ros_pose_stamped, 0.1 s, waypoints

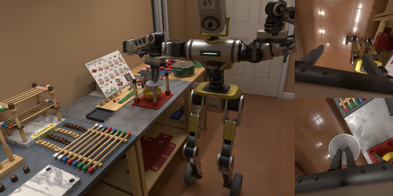R 378 -212 294, 16 -5 -99, -30 -95 -1, 13. L 238 299 391, 0 0 -100, -8 -100 0, 110. Base. Camera 1328 362 709, -75 -50 -43, -51 85 -10
right_pose: {position: {x: 0.3783, y: -0.2119, z: 0.2937}, orientation: {x: 0.985, y: -0.150, z: 0.085, w: 0.010}}
right_gripper: {position: 0.0130}
left_pose: {position: {x: 0.2385, y: 0.2993, z: 0.3910}, orientation: {x: 0.999, y: -0.038, z: 0.000, w: 0.000}}
left_gripper: {position: 0.1100}
base: {forward: 0.0000, left: 0.0000, turn_left: 0.000}

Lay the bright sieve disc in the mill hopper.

right_pose: {position: {x: 0.3792, y: -0.2115, z: 0.2929}, orientation: {x: 0.985, y: -0.152, z: 0.084, w: 0.010}}
right_gripper: {position: 0.0000}
left_pose: {position: {x: 0.2397, y: 0.2995, z: 0.3904}, orientation: {x: 0.999, y: -0.038, z: -0.001, w: 0.000}}
base: {forward: -0.0443, left: 0.0000, turn_left: -0.002}
